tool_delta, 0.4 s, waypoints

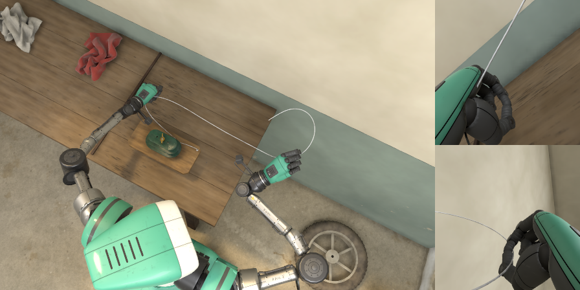R 316 1318 454, 87 21 44, 19 -98 9, 0, tips 17 40 106, 19 50 107, 6 45 63, -10 43 56, -22 42 51. L -219 1728 880, 30 86 42, -51 52 -69, 0, tips 17 -43 107, 20 -51 108, 7 -45 63, -10 -43 56, -22 -42 51. Base. Camera 1776, 3 94 34, 100 -3 0

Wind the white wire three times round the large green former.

R496509503500500500500t501508496i502494496m500499501r500500500l500500500 L486583462498495492500t503483488i503515488m500500500r500501501l500500500 B500500500
